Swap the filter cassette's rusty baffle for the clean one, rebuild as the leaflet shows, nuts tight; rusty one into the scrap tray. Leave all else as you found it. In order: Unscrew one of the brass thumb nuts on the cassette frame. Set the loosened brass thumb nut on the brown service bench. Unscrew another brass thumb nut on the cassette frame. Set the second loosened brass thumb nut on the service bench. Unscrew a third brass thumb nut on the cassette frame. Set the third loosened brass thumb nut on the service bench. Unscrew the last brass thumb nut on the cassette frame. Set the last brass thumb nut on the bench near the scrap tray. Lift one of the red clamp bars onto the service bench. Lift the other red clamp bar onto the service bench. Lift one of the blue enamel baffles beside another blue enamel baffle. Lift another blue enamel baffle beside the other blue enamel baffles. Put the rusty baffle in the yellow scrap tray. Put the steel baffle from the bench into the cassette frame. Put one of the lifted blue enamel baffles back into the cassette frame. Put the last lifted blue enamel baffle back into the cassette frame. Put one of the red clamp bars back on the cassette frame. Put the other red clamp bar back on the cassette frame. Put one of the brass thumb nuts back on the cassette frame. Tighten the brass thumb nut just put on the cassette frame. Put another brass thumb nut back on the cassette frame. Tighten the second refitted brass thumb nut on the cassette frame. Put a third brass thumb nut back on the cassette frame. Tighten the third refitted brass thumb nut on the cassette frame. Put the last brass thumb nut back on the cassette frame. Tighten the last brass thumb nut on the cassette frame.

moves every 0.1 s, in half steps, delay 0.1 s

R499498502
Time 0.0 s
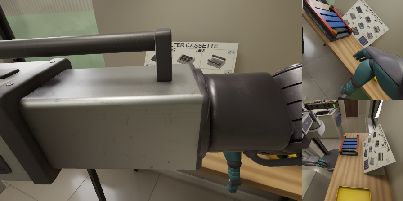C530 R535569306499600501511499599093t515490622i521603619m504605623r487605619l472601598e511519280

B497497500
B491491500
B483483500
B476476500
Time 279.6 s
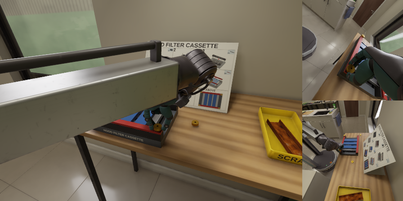C530 R501581351500600500413500549022t514528622i524565622m506565622r491531576l483531567e508529330

R498498501502616499500t503509498m500496499r500499496l501499496
R498498501502616499500t503510497i499495499r500499496l501500496
R498500501502616499500t503511497i499495499m499495498r500499496l501500497
R498500501501616498500t502511497i499494499m499494498r500499496l501500497
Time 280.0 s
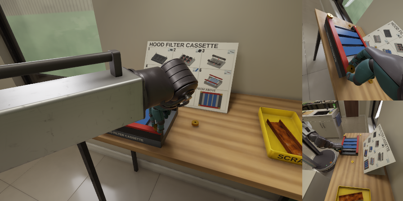C530 R501581351499600499472501596021t515529622i524564623m507565622r491530572l483530562e492529313

R498498501501614498500r500499496l501500497
R498498501501610498500r500499496
R498498501501606498500r500500496
R497498503501604498500i499493498r500500496l500501499
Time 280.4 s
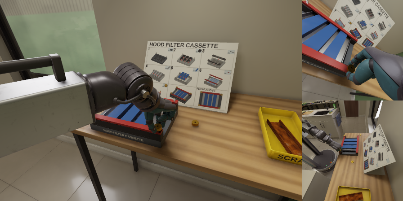C530 R501581351498600499563502578020t515530622i524565623m506565623r492528568l484530558e470529311

R497498503499606498500
R499498502499610498500
R499498502499614498500
R498498501499616498500t501509497m500493497r500501497
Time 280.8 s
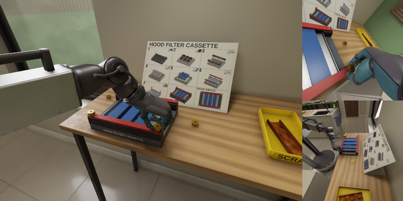C530 R501581351498600501600502507020t515530622i524564623m506566623r492528565l483531557e458529325

R499498502498618499500
R499498502498618499500
R499498502498616501500
R498498501499616502500
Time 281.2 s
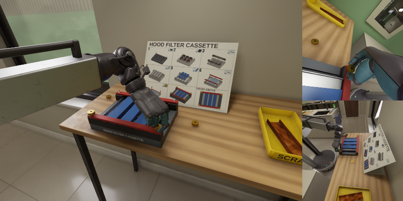C530 R501581351500600501568501426020t515530622i524564623m506565622r492529564l483531556e462529347

R498498501499608502500t500507498i499495499m500495498r500500499
R499498502498566501500t500503500i500498500m500498500l500500501
R497498503498512501500t499500500i500501500m500501500r499500500l500499500
R496498501499454502500t500499500m500501500r499500500l501500500
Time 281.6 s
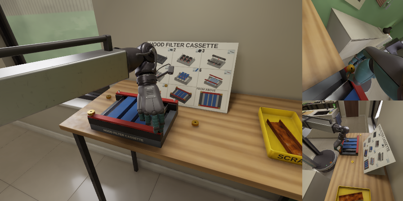C530 R501581351501600500513500401021t515529622i524565623m506566622r492529564l483531556e477529359

R498500501498408501500i500501500r500500499l501500500
R498498501498388499500t500499500i500501500m500501500r501500500
R498498501499382498500t500497500i500503500m500503500
R501500502500382500500t500496500i500503500m500504500
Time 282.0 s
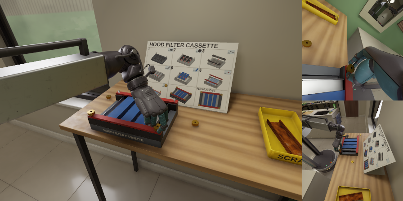C530 R501581351499600500572500430025t515528622i525568623m506567623r492529565l483531556e465529351

R500500500499382498500m500503500
R500498500499382498500r499500503l500500506
R500498500499382498500t500499500i499501500r499501507l499500505
R500498500501386498500r499501505l499501509
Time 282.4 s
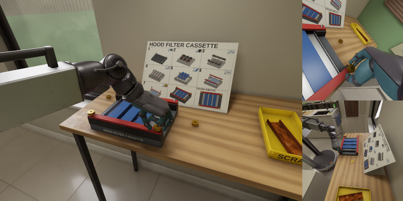C530 R501581351498600499599502512031t515524622i524570623m506571623r492529567l483531559e457529329

R502498499501392498500r500500503l500500505
R504500499501394498500m500501500r500501503l500500506
R504500501502396499500r500501503l500500505
R502500501502392499500r499501503
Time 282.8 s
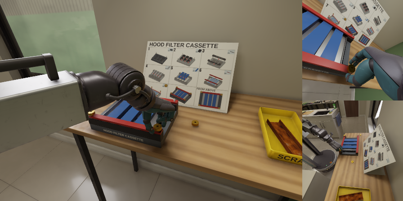C530 R501581351499600498566502575032t515524622i524571623m506571623r492530572l482531565e467529313

R502500501502386499500r499501503
R503500503500384500500r500501503l501501502
R503500503500384500500l501501502
R501500504501382502500
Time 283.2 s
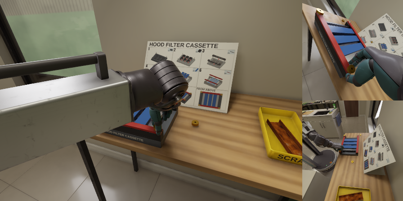C530 R501581351501600499477501597033t515524622i523571623m506572623r491531577l482531569e487529311

R501500502501384502500i500498500l500501501
R501500502498384501500t500504500i500495500m500497500l500501501
R501500502498382501500t500505500i500494500m500493500
R499500504499414502500t500505500i500494500m500495500
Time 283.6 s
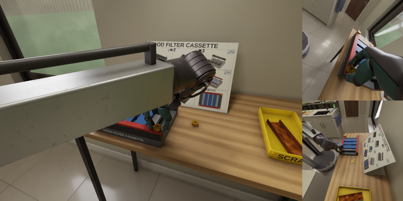C530 R501581351501600500410501544029t515525622i524568623m506570623r492532578l482532570e506529326

R499500504499462502500t500499500i500495500m500495500
Rt500501500i500498500m501500500
R501500502500498500500t500506498i500497499m500498499r500499499l501500499
Rt501511497i499494499m500497499r500499496l501499497
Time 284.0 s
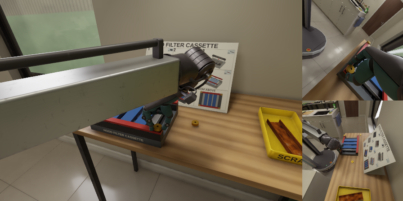C530 R501581352500600500402499518024t515526622i524564623m506565623r492532578l482532570e509529336

Rt501513496i499492498m499495498l502499496
R498498501499530498500t500511497r500499496l502499496
R500500500499578498500t500511497i499491498r500499496l502500496
R500500500500608500500t502511497r500499496l501499496
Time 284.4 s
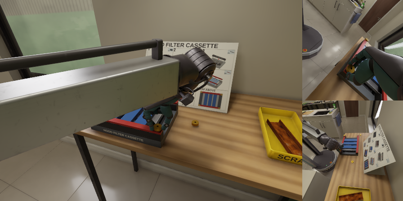C530 R501581352500600500406500534020t514529622i524564623m506563622r492531574l483531566e509529334

R500498500502616499500r500499496l501499496
R500498500502616499500t504511497r500499496l501499496
R500498500502616499500r500499496
R498498501503616497500r500499496l500500498
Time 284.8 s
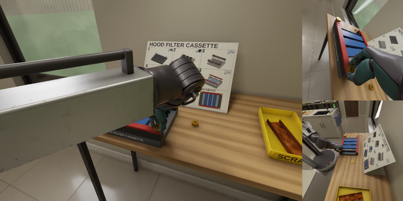C530 R501581351500600499456501590020t513529622i524564623m506563622r492529570l484530561e496529315

R498498499503616497500t504511497r500499496l500501498
R498498501501612498500
R498498501501608498500i498491498m500496499r500500496l500501499
R496498501501604498500
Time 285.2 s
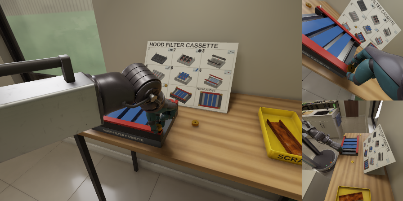C530 R502582351499600499550501587020t514530622i524564623m506564622r492528566l483531558e474529310

R497498503499604498500
R497498503499606498500
R497498503499610498500
R497498505499614498500
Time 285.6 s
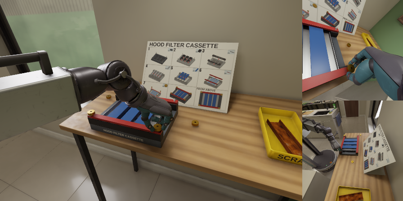C530 R501582351498600501597501523019t514530622i524565623m506564622r492528565l483531557e460529321

R499498504498616499500
R499498504498616499500
R499498504498616499500
R499498504498616501500
